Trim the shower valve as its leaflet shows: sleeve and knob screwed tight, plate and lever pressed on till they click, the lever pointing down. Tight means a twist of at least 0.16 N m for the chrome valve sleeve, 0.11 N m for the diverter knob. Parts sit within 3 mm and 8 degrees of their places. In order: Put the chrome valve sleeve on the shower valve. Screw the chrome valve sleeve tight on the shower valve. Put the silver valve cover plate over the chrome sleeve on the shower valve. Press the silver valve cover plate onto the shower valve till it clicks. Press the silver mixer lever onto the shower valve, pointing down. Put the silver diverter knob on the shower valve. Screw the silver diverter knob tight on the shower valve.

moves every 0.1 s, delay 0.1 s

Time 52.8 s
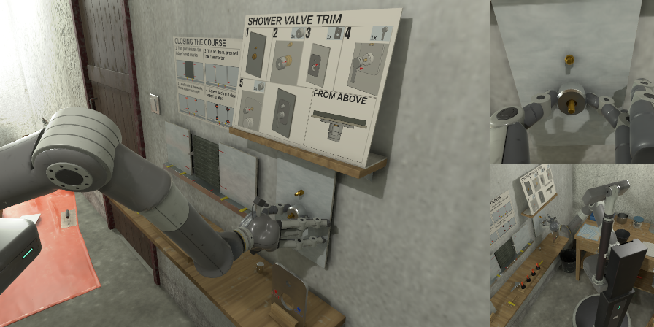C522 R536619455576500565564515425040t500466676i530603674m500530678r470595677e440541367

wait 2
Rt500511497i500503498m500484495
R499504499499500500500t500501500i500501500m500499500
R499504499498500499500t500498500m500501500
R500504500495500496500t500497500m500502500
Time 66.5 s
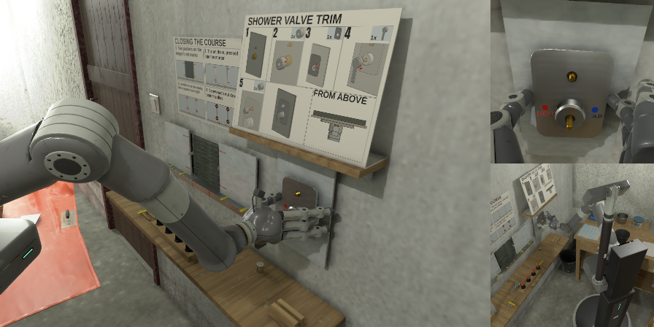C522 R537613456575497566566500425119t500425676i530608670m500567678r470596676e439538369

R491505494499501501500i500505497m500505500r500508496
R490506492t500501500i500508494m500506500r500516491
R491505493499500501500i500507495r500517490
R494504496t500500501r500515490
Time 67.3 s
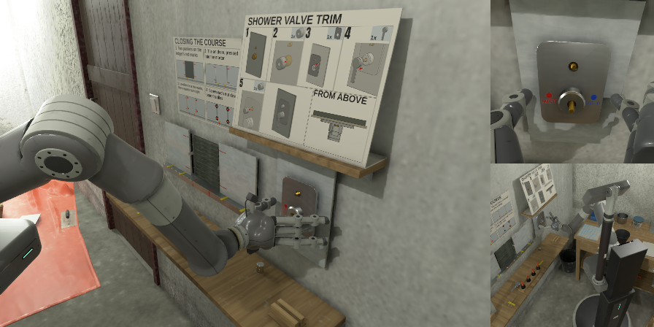C522 R533616453576500565565500424128t500423676i530619662m500574678r470620661e438536367

Rt500511500m500489500
R501500501t500512500m500489500
Rm500489500
R501500501t500506500m500489500
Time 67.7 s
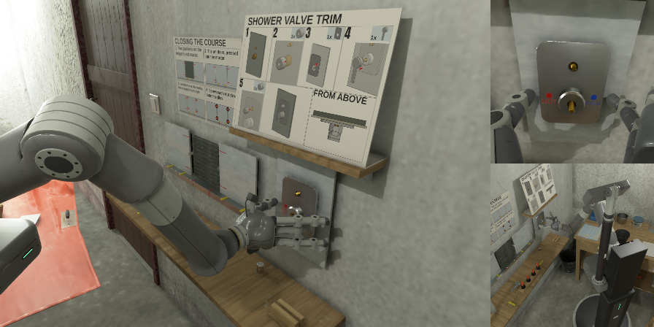C522 R533616453576500565565500424112t500431676i530621661m500566678r470624657e438536367

Rt500504500m500489500
R501500501t500506500m500488500
Rt500508500m500495500
R501500501t500509500m500496500
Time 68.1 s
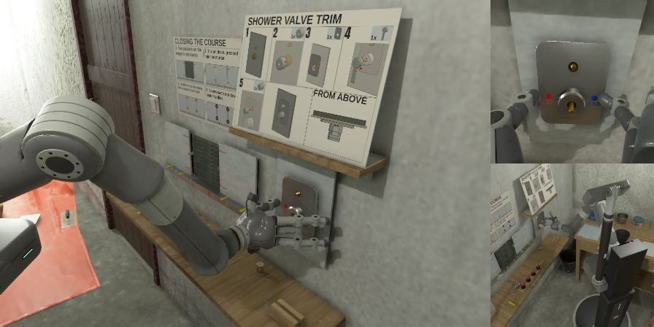C522 R533616453576500565565500424093t500437676i530621661m500553678r470624657e438537367

R502500502t500509500m500498500
R504500503t500499500m500496500
R504499503t500505500i500501499m500484498r500497503
R504499503i500504496m500499500r500501500
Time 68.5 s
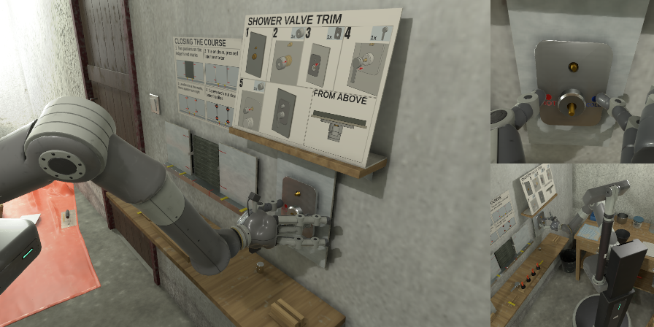C522 R534616454576500565565500424081t500445676i530621660m500549678r470624657e439537368

R504500504t500504499m500503500
R505500504t500501499m500498500r500501499
R504500503t500504499i500502498m500490499r500496503
R504500502500500500500t500506500i500497503m500487499r500493506
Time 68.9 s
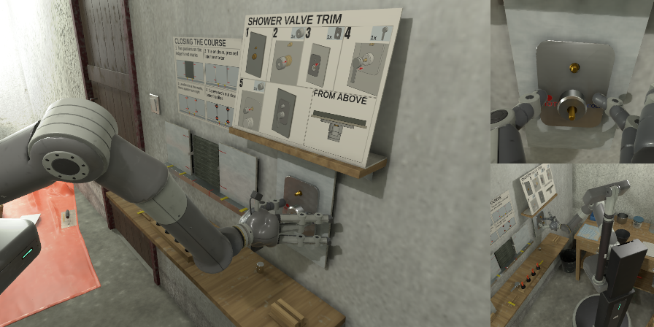C522 R536616455576500565565500424073t500447676i530620661m500543677r470625657e439538369

Rt500505500i500494505m500496500r500493506
Ri500495504m500502501r500492506
Rt500503500i500497502m500507501r500492506
R500500501t500500501i500500499m500509502r500496503
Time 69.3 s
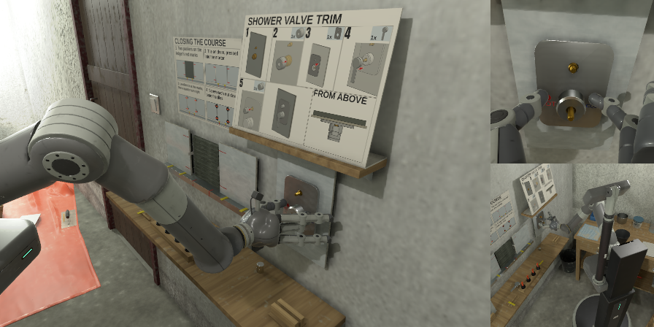C522 R536616455576500565565500424065t500449676i530615665m500537676r470617663e439538369

R496500497499500500500t500489501i500505496m500520502r500504497
R487501495495500499500t500478501i500506495m500530502r500510492
R477502495490500498500t500480500i500514488m500527500r500511491e490479506
R468504500483499498500t500483499i500511490e485469516
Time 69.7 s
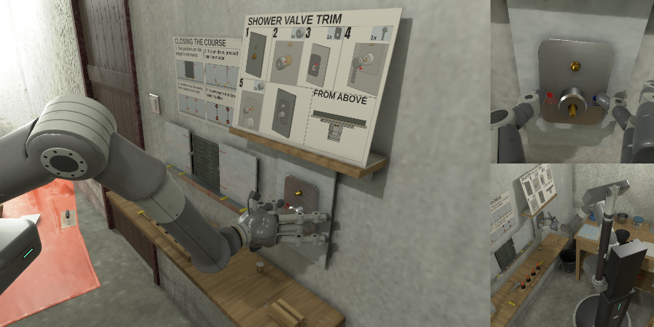C522 R533616454576502565565497424091t500442677i530614666m500556679r470617663e438536369

R463506508476498497500i500511491e480461526
R460508514470496496500i500508493e474458537
R459510519466493496500i500505496e469458544
R459510522465491497500
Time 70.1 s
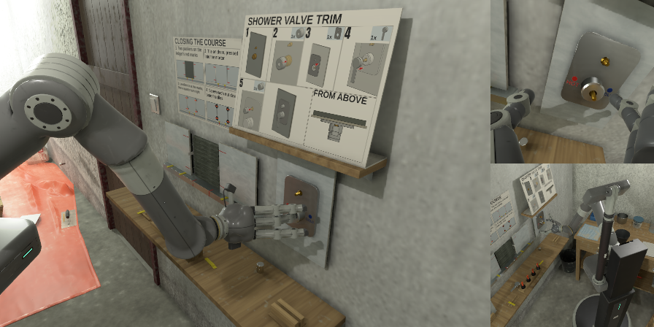C522 R517619457575520564566468432123t500426676i530622659m500572678r470624657e429520379

R460509523465490497500
R460509522465488498500
R459509523466485499500
R459509523467483499500
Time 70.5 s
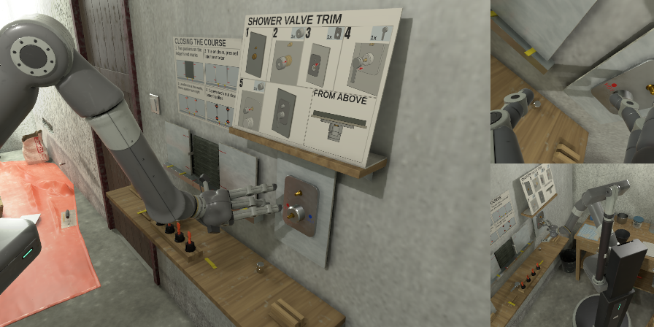C522 R500624466567547557571437468124t500425676i530625657m500572678r470624657e414506398

R460509522468482500500
R460510524469480501500
R460510526470478501500
R461511530473477499500
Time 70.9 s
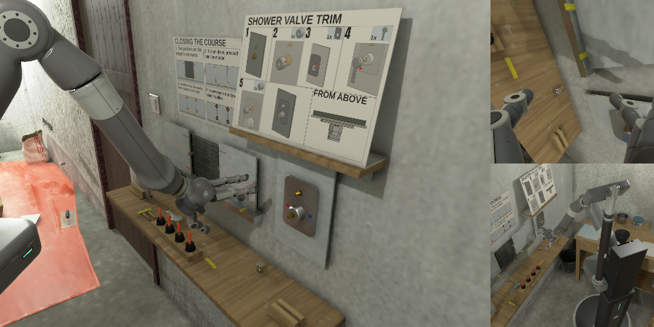C522 R482629475553571546571433521124t500425676i530625657m500572678r470625657e400499411

R462513536476476498500
R464513542479475497500
R465514546482474495500
R465514548484473494500
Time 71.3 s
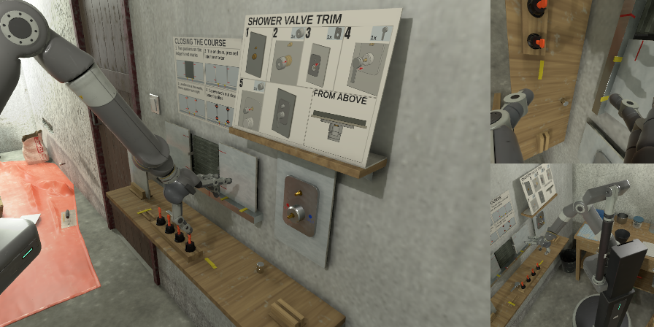C522 R465635490541584535552447567124t500425676i530625657m500572678r470625657e390500425

R465515550484473494500
R466515551485473494500
R466515551486472495500
R465514551486472495500
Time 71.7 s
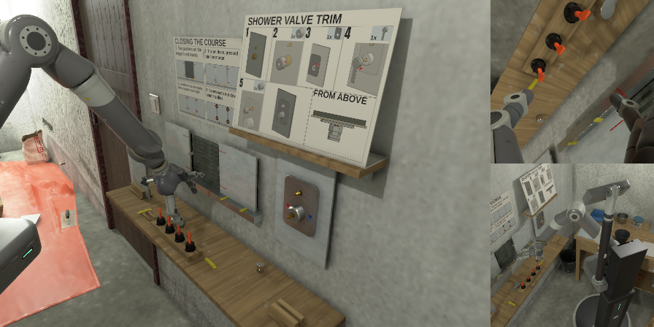C522 R449642512535589530513464592124t500425676i530625657m500572678r470625657e385507439

R466514550487472495500
R465515550488471496500e501526526
R467515549488471496500e502529526
R471517546489474498500e508534525
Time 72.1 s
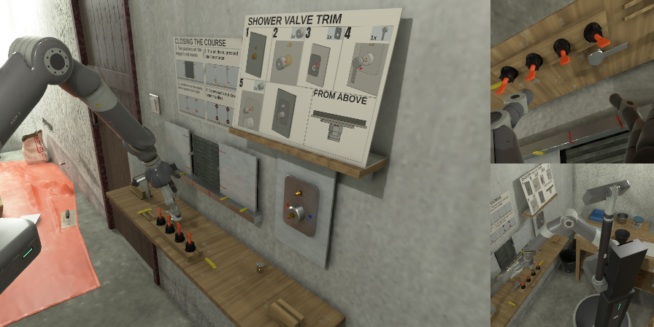C522 R434649534530592525469485594124t500425676i530625657m500572678r470625657e386517450

R477521542489478502500e514541524
R487525533489483506500
R496528524490489509500
R503528516491494510500
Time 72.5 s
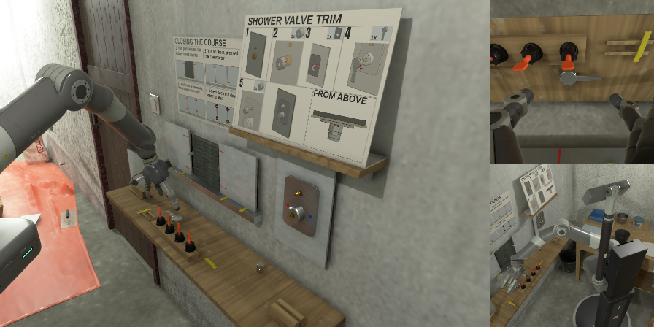C522 R423658552521597516439500579124t500425676i530625657m500572678r470625657e391535462

R507526510492498511500
R508523507493500510500
R506518505495500507500
R504512503497500505500
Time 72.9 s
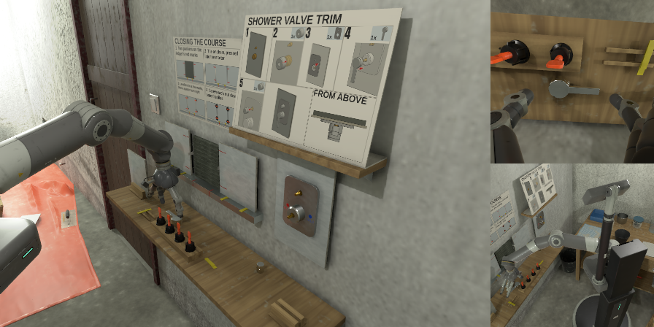C522 R425670557505600503435501576124t500425676i530625657m500572678r470625657e396560468

R502505502
hold
R500499500500500500500
hold
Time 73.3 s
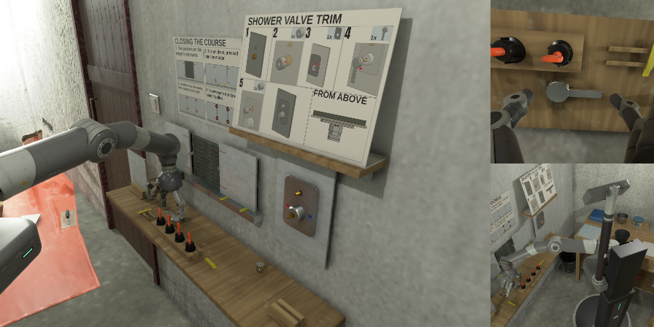C522 R426673558500600500435500576124t500425676i530625657m500572678r470625657e396570470

R500500500
hold
R500502501
R500505502
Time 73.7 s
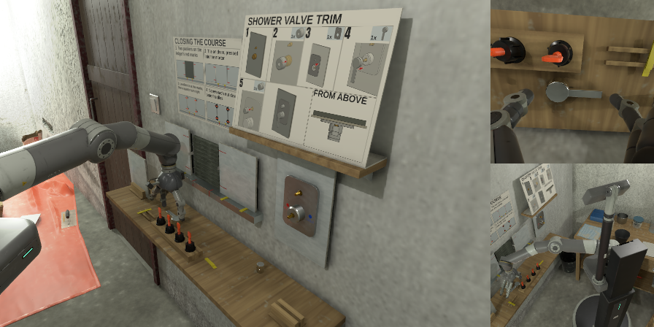C522 R426673558500600500435500576124t500425676i530625657m500572678r470625657e396570470

R500511503
R500515502500501500500
R500514501
R501509500
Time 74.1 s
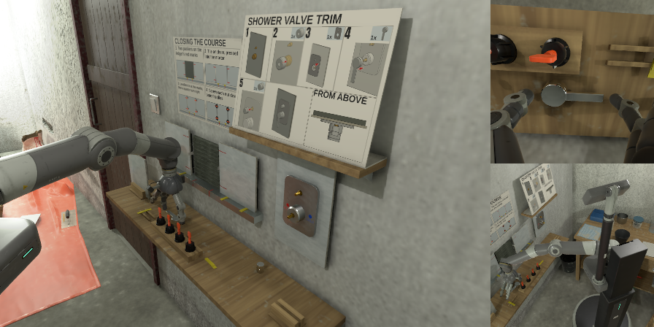C522 R426678559500600499435500576124t500425676i530625657m500572678r470625657e395576471

R501504500501500499500
hold
hold
hold
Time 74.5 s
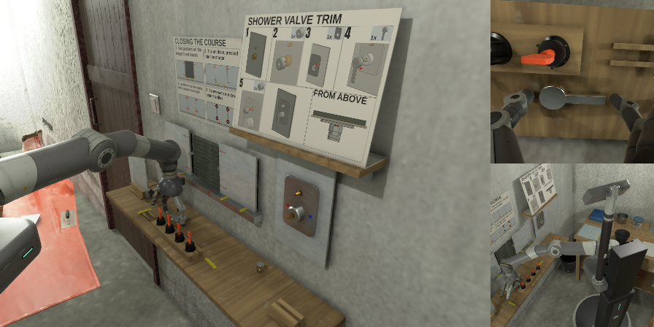C522 R426680559501600500436500576124t500425676i530625657m500572678r470625657e395578471

Rt500506500m500496500
hold
Rm500496500
Rm500495500
hold
Rt500502500m500495500
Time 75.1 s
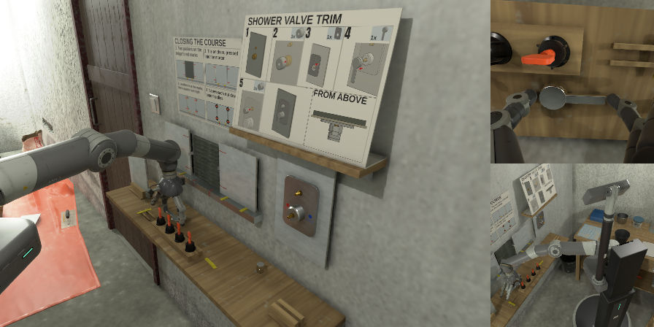C522 R426680559501600500435500576113t500430676i530625657m500567678r470625657e395577471

Rt500503500m500495500
Rt500503500m500495500
Rt500504500m500495500
Rt500504500m500501500
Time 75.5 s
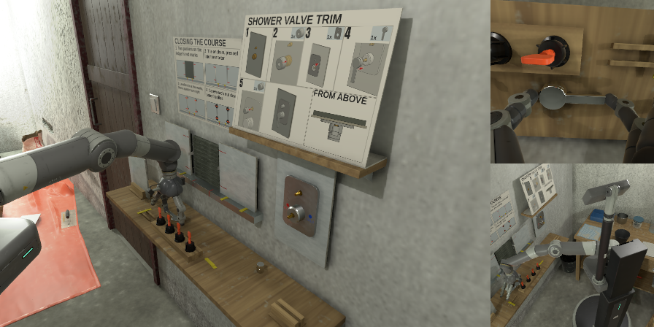C522 R426680559501600500435500576107t500433676i530625657m500563678r470625657e395577471

Rt500504500m500501500
Rt500502500i500499500m500493500
Rt500512501i500496503m500478500r500495505
Rt500521500i500493506m500464497r500493506
R499497499t500526499i500492506m500462495r500493506
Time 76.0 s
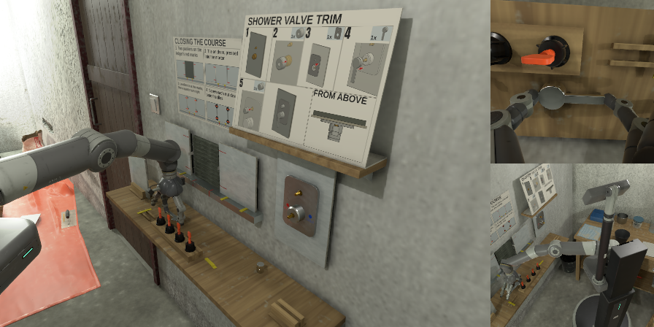C522 R426680559501600500435500576102t500435676i530622659m500560678r470623659e395577471

R498492498502500498500t500528498i500492506m500461494r500492506
R497484497504500495500i500492506r500492506
R494476495506500493500i500492505m500461494r500492506
R493472494506500493500t500527499i500492505r500492505
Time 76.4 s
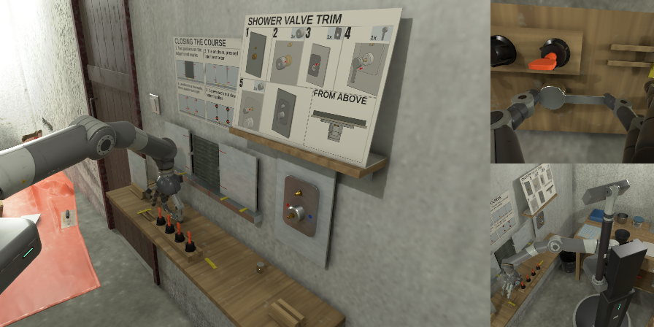C522 R425676559506600504436500576100t500436676i530613666m500559678r470613666e396568470

R495469491507500492500i500492505r500492505
R498466487508499490500i500492505r500493504
R501464482509499489500i500492505r500493504
R509468475508498490500i500491504r500494503
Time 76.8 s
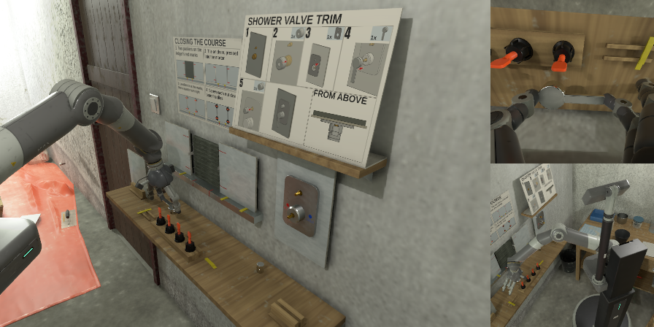C522 R424662554519597517435500576100t500436676i530603672m500559678r470604672e393543464

R520474468506497491500
R532481462505496492500i500495502r500496502
R538486458504496493500r500496502
R541489457503496494500
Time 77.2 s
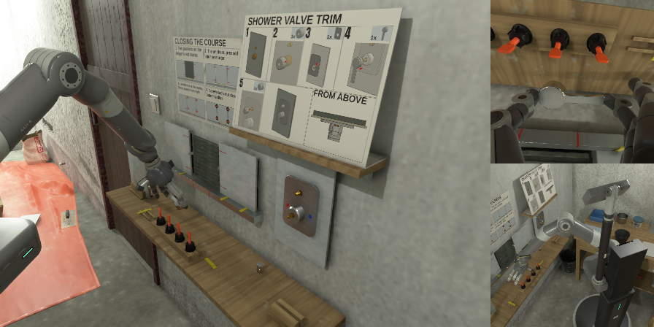C522 R435651540531591528431501573100t500436676i530595676m500559678r470599675e389523454

R541489457502496494500
R541488457502496494500
R540488457503496494500
R540489456503495492500
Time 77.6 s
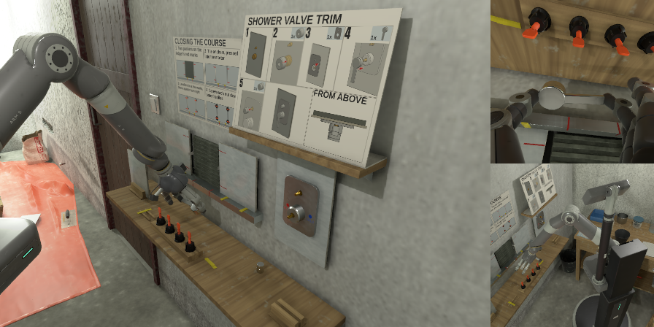C522 R453646521537586534427504568100t500436676i530594676m500559678r470596676e392513444

R538490457502493490500
R531491464501492489500e477499512
R526492469501492488500e481503514
R525493469500491486500e484507516
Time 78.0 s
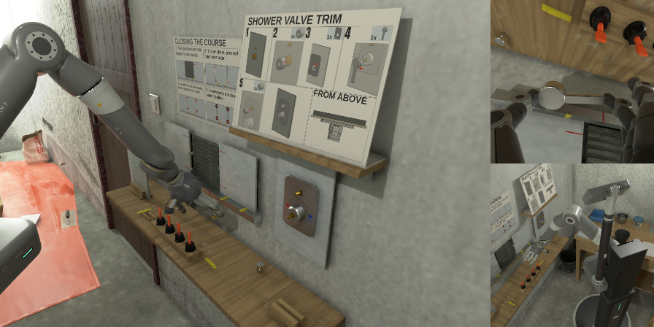C522 R468642504544579542421512559100t500436676i530594676m500559678r470596676e386510443

R527492464499487481500e485514522
R530491459498484477500e496517519
R532491456497484473500e508520516
R533491454497485471500e523521508
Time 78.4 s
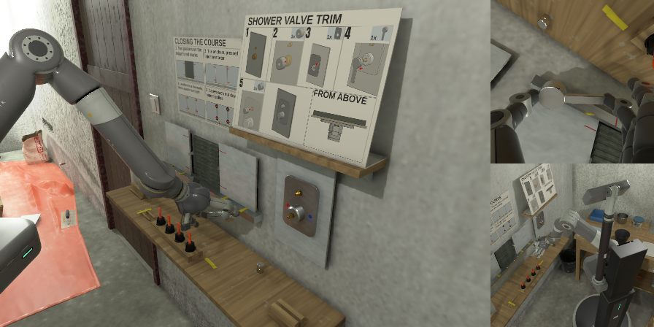C522 R481638488555565552417538541100t500436676i530594676m500559678r470596676e382514449

R533491453495486469500e537521498
R534492451494487467500e543527497
R535492451494489467500
R534492453493491467500
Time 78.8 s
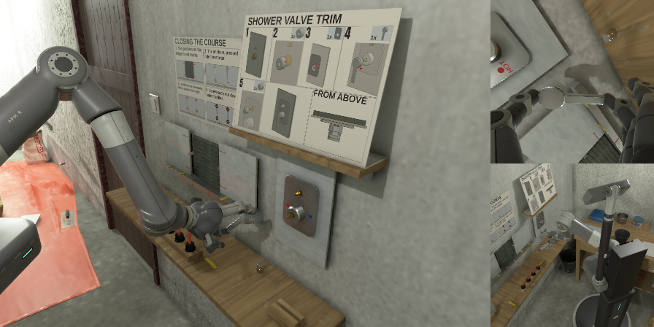C522 R497634467569540561438576520100t500436676i530594676m500559678r470596676e396523451

R534492455493492467500
R534493456493494468500
R533495464494497473500
R530496476496499478500
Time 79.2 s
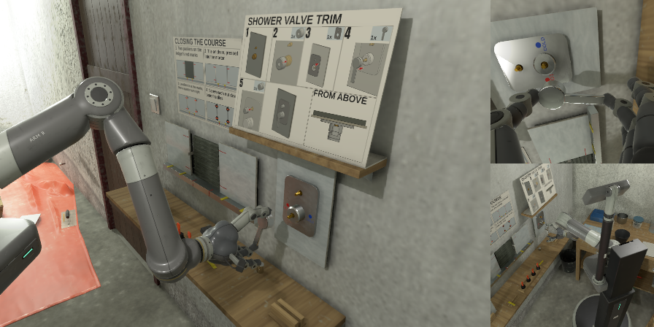C522 R512629448575513565480598505100t500436676i530594676m500559678r470596676e416540445

R525496489497499485500
R520498499499500492500
R514498504500500496500
R508499506
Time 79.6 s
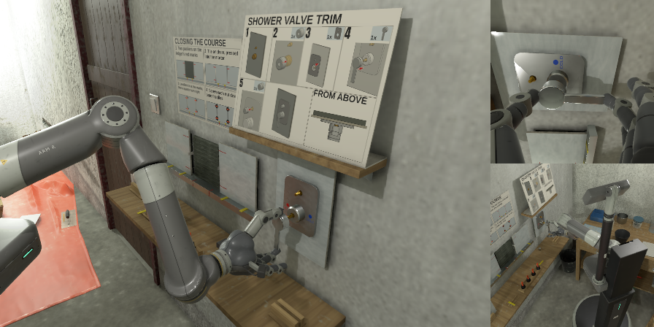C522 R523628444575500566499600501100t500436676i530594676m500559678r470596676e426549440

hold
R500500501
hold
hold
hold
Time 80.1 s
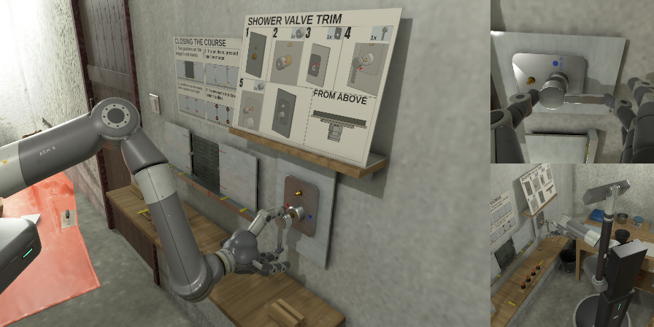C522 R524628445575500566500600501100t500436676i530594676m500559678r470596676e426551440

R500499500
R500499501499498500500
R500499501498497501500
R501499500
R502499501499499500500
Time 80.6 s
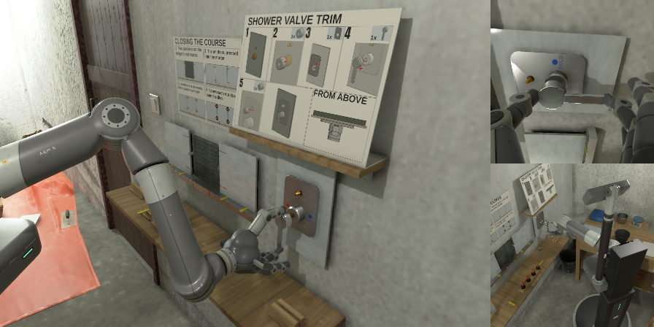C522 R524628446574501567499600499100t500436676i530594676m500559678r470596676e426551440

R503499503
R504499503
R504499504
R504500504
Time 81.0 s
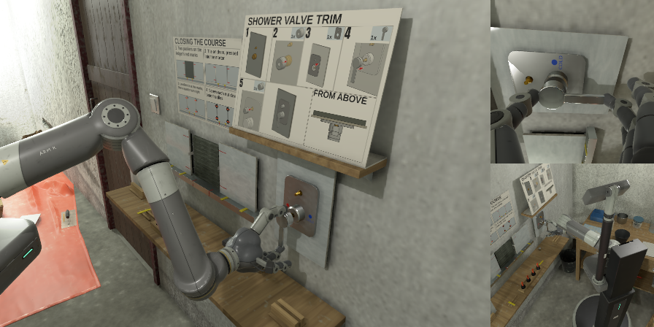C522 R526628447573502568499600498100t500436676i530594676m500559678r470596676e426551441

R504500504
R504500503
R504499503
R504499503
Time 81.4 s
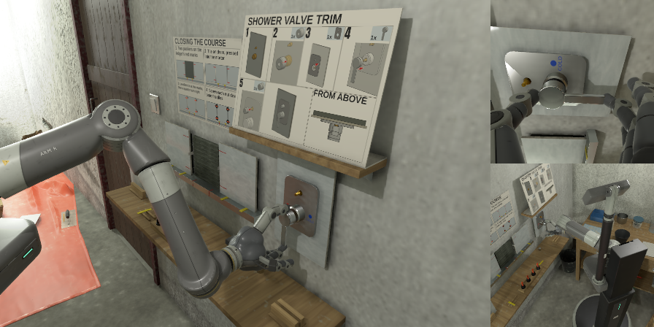C522 R528628448573502568499600498100t500436676i530594676m500559678r470596676e426552441

R504500503
R504500503
R504499503
R505499505
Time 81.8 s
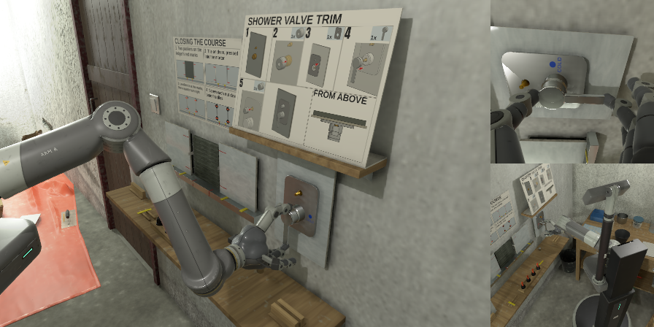C522 R529628450573502568499600498100t500436676i530594676m500559678r470596676e426553442

R506500505
R506500505
R500500500
hold
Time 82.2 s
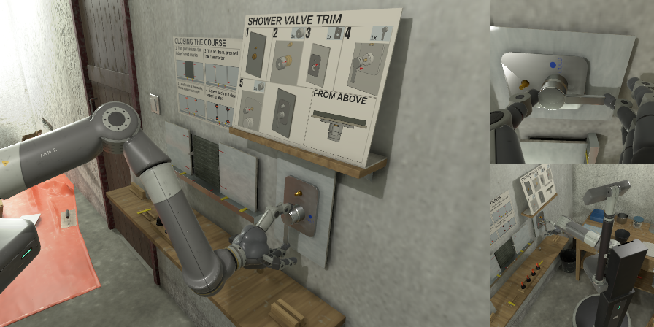C522 R530628450573501568499600499100t500436676i530594676m500560678r470596676e426553442

hold
hold
hold
hold
Rt500513500m500479499r500499500
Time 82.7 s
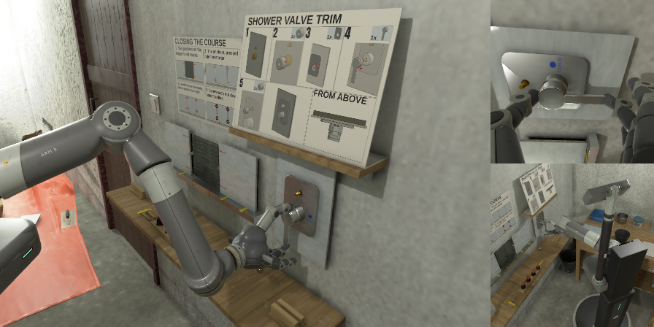C522 R529628450573502568499600499101t500436676i530594676m500560678r470596676e426553442

R500500500t500499500m500499500r500501500
Rt500498500m500501500r500501500
R499500499t500498500m500502500
R497500497t500497500m500503500r500499500
R494500495t500492501i500509496m500512500r500507496
R489500491t500487501i500519489m500514500r500515491
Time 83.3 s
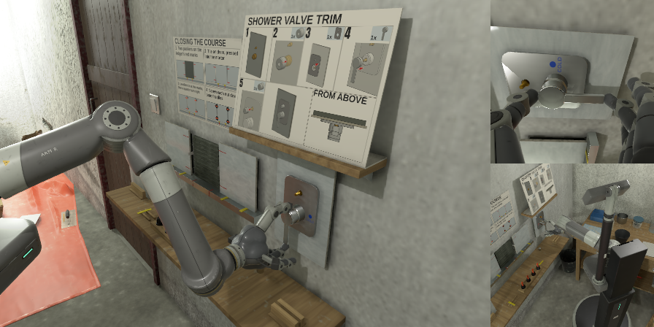C522 R529628449573502568499600498106t500433676i530594676m500562678r470596676e426553442

R486500488500499500500t500489500i500520489m500510500r500520487
R489499490t500495500i500518488r500516489
R493499494t500501499i500513490r500514490
R496500497i500508493r500509493
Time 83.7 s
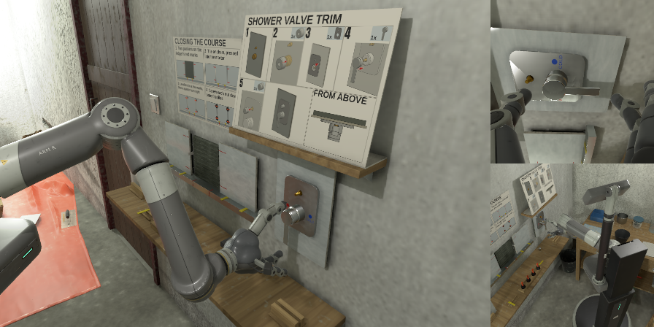C522 R524628445573502568499600498130t500421676i530615665m500575678r470614665e426550440

Rt500501500i500506495r500506495
hold
Rr500504496
hold
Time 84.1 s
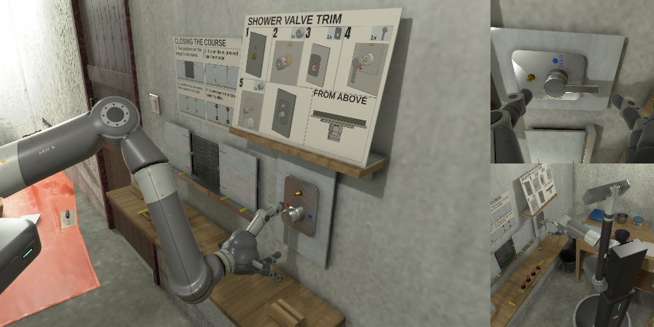C522 R523628444573502569499600498129t500422676i530625657m500575678r470621660e427550439

hold
Rr500503497
R501499499
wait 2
Rr500503497
hold
R497500498t500508500m500492500r500504496
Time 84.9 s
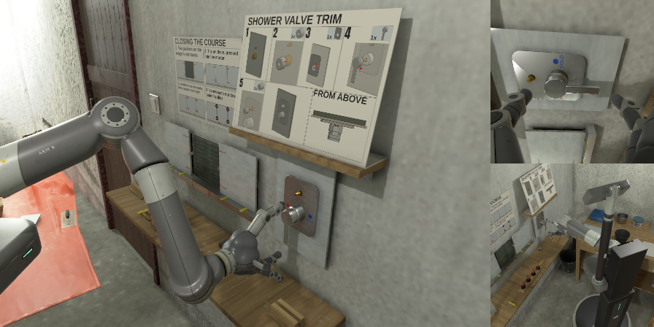C522 R523628444573502569499600498129t500422676i530625657m500575678r470620661e427550439

R494501495t500512500m500488500
R490502494500500503500m500488500
R487504496499500509500t500508500m500488500
R485508501497500516500t500505500m500488500
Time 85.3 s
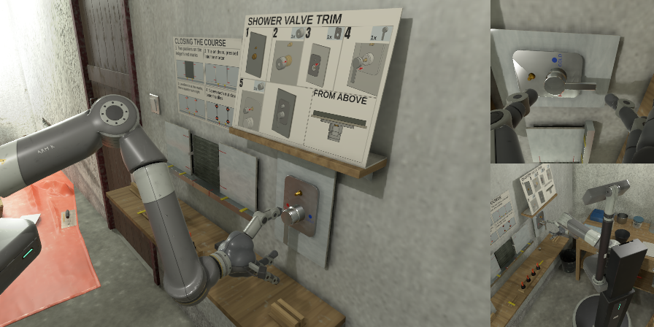C522 R520629442573505568495600498108t500432676i530625657m500563678r470620661e427549439

R485512507496500522500t500505500m500488500
R487516513495501528500t500507500m500488500
R491518519494503533500t500509500m500488500e468488526
R493519522493505535500t500509500m500488500e468491525
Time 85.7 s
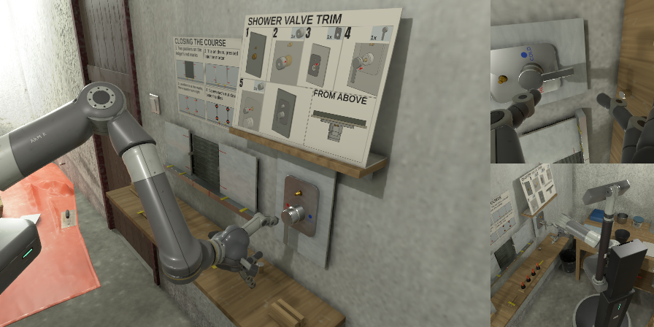C522 R514635446566535567459591493088t500438676i530625657m500549678r470620661e418543446

R494519522492508534500t500509500m500488500e473493520
R494519520494511532500t500509500m500488500e480495514
R494520520496515529500t500510500m500495500
R493523519499519528500t500511500m500495500
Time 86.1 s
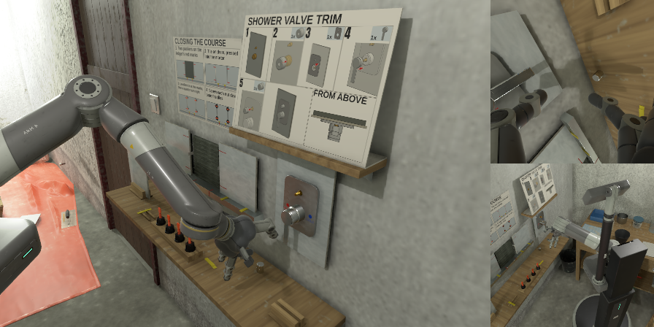C522 R510645455547569555420559495064t500448676i530625657m500535678r470620661e407540454

R493524518503522526500t500512500
R494525517504524523500t500512500
R496526517503524521500t500502499m500496499
R500526519500521519500t500508498i500496503m500486497r500502498e505517505
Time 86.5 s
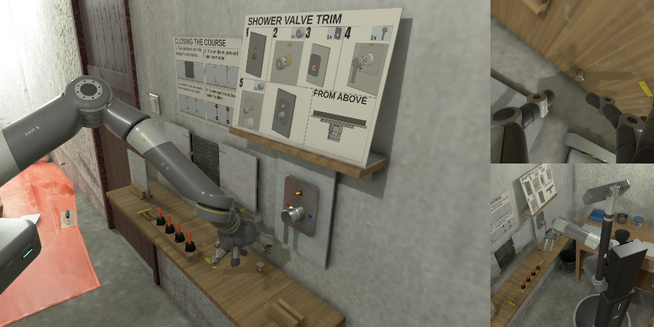C522 R508656463535582544407525527048t500461676i530625657m500532678r470620661e406540455

R506526519497515518500t500502500i500500499m500499500r500505495e509526505
R510525519495510516500t500508499i500498502m500493499r500503497
R513521517493505512500t500503500i500503498m500507501r500508493
R512516514493502509500t500502500m500506501
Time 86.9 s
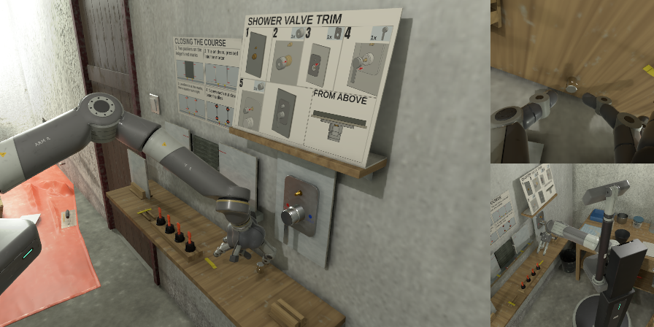C522 R510668471521592534411504545036t500466675i530624658m500525677r470618662e411551456

R509511509496501506500r500505496
R505506505498500503500r500502498
hold
hold
